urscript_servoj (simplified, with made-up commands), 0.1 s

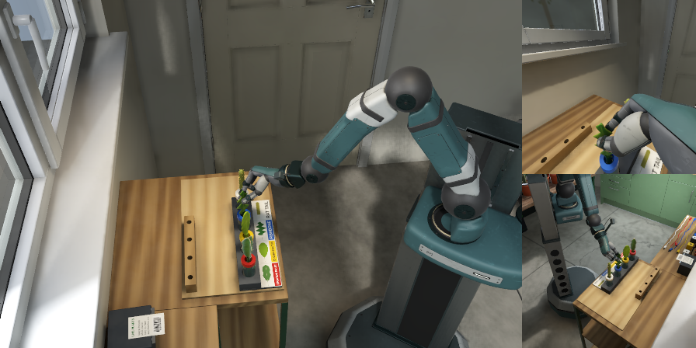R joints 77 28 127 -30 62, 219 -546 174, 63 -37 -69, -54 -84 -4, 0, tips 15 36 124, 17 51 125, 6 44 65. Torso joints 710. Base. Camera 1089 18 1358, -60 -35 -72, -50 87 0
servoj([1.3519, 0.4876, 2.2129, -0.5212, 1.0838])
rq_move(255)
set_thumb([0.015, 0.036, 0.124])
set_index([0.017, 0.051, 0.125])
set_middle([0.006, 0.044, 0.065])
set_torso([0.710])
set_base([0.000, 0.000, 0.0000])

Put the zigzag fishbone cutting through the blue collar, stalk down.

rq_move(233)
set_thumb([0.015, 0.027, 0.124])
set_index([0.015, 0.064, 0.125])
set_middle([0.006, 0.043, 0.069])
set_base([0.000, 0.000, 0.0002])
